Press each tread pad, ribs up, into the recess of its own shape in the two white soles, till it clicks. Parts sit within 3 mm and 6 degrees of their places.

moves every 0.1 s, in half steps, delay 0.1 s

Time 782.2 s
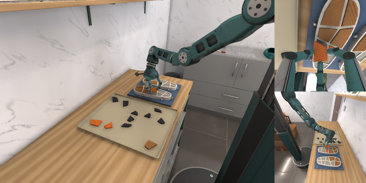C531 R533639486518598505565484574041t500472652i527515652m476514652e570566442

R502502504500506500500
hold
hold
hold
R502510499500502500500t500505499i493495497m506497498
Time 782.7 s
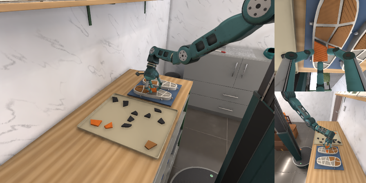C531 R534640487519598504568484571041t500472652i527515652m476514652e570565443

R504518500502502499500t500504499i495496498m505498499
R503516501t500503499i496497498m503499499
R500512500t500503499i497497499m502499499
R496508500t500502499i498498499
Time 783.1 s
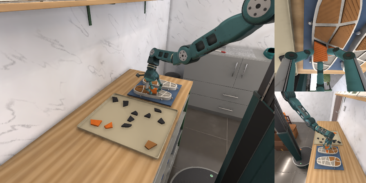C531 R534642487519598504569483571042t500471652i527515652m476514652e570565444

R495502498t500502500m502499500
R496500500i498498500m502500500
Rt500501500i499499500m501500500
Ri499500500
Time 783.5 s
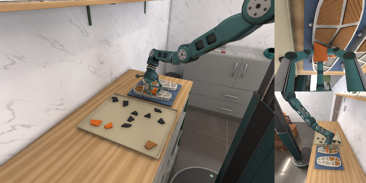C531 R533643487519598505569483571043t500470653i527516652m475514653e569564444

Rt500499500i500500499m500500499
Ri501501500m499501500
Rt500498500i502501500m498501500
Rt500497499i502501500m498501500
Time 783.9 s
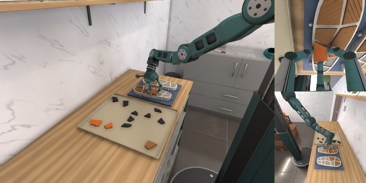C531 R533643487519598505569483571045t500470653i528516652m475515652e569563444

Rm497502500
Rt500498500
hold
Rm499501500
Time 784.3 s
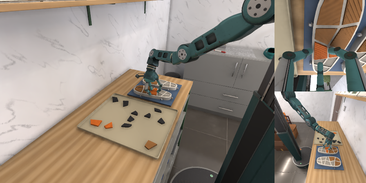C531 R533643487519598505569483571051t500466652i530517652m472516652e569563444

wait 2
R500488500
R504480503
R518486520508500503500
R533496537515498504500
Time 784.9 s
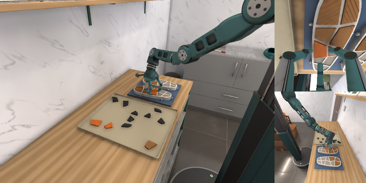C531 R534641487519598505569483571051t500466653i530517652m471517652e570565444

R526506527512498503500
R510512511
R498522501
R496532497t500499500
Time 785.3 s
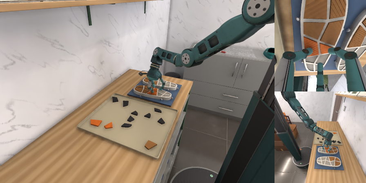C531 R538642493516598512569480570051t500467652i530517652m471517652e573568442

R498538496
R500540500t500494503
Rt500490505
Rt500487506
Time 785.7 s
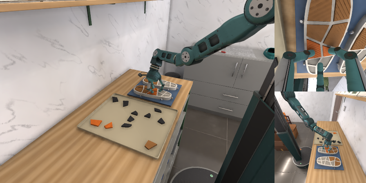C531 R536644491514598512569481570046t500475647i530517652m471517652e572566444

Rt500484507
Rt500482508
R505528506t500480508
R502504504t500479509
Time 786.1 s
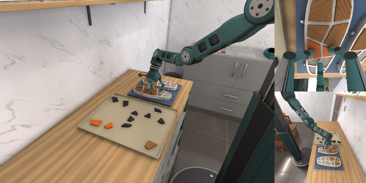C531 R536644491514598511568482571046t500475648i530517652m471517652e572566444

R496478495501504493500t500488506i498499500m502499500
R483470479497508495500t500499502i497498500m504498500
R476470465494516496500t500509498
R467468445492524497500i497498501
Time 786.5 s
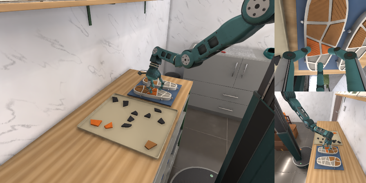C531 R536640490516598510570481569052t500462655i529517652m472516652e573570440

R457468430490530498500t500508497i495497499m506497498
R448478419490532498500t500501499i498499500m501500500
R440486413495532498500
R438494408499532498500
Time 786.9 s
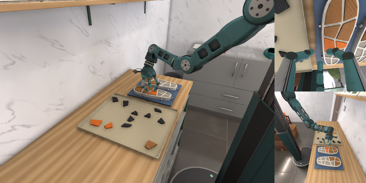C531 R527633476519598500583484554038t500473652i524514652m477513651e571574433

R439498405500532500500
R442502403504532503500
R445508404505534506500
R446516406507536510500
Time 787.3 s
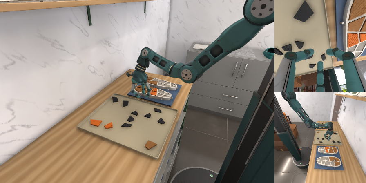C531 R513633455518598496593484533041t500471652i525514652m475514652e569580420

R448526410508538512500
R454536418507538514500
R464540429506536517500
R474534446505530515500
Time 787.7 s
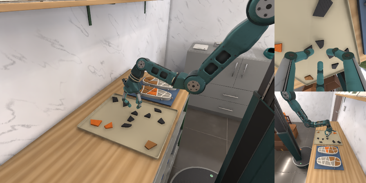C531 R502638436510600498599491505041t500471652i525514652m475514652e572586407

R483526464503520512500
R490516480502510508500
R496508491502504504500
R498504496501502502500
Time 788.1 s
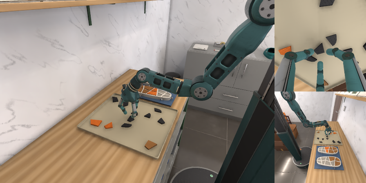C531 R497644427501600500599499488041t500471652i525514652m475514652e576588401

hold
hold
hold
R501516502
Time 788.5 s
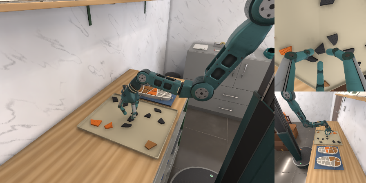C531 R497644427500600500599500487041t500471652i525514652m475514652e576589400

R501532502
R501534502
R501528502500502500500
R500522500
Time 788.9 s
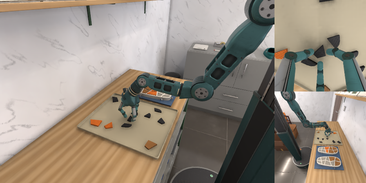C531 R497650427500600500599500487041t500471652i525514652m475514652e576589400

R500518500500500500500
R500510500
hold
hold
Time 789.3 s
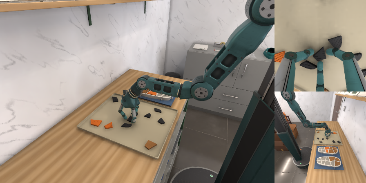C531 R497652427500600500599500487041t500471652i525514652m475514652e576588401

Rt500502501i499499501m501499501
Rt500504500i497498500m503498500
Rt500505500
Rt500506500i496498500m504497500
Rt500505500i496498500m504498500
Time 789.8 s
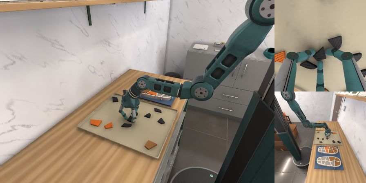C531 R497652427500600500599500487035t500475652i523513652m477513652e576588401

R502506499t500505500m504498500
R502506499t500505500i496498500m504498500
Rt500502499i498499499m502499499
Rt500505497i494496497m506496497
Rt500508496i490494495m510494495
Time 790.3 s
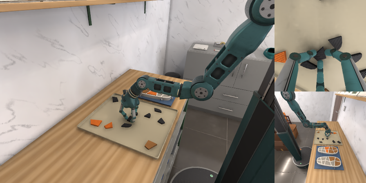C531 R497652427499600500599501487029t500478653i520512652m480512653e576588401

Ri491495496
Rt500507497m509495496
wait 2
R502486499
R504470503
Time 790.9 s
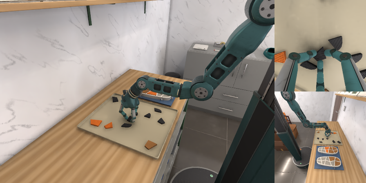C531 R497652427500600500599500487027t500479652i519511652m481511652e576588401

R510464515499498498500
R521466530496496495500
R535460550495492494500
R546452564496488495500
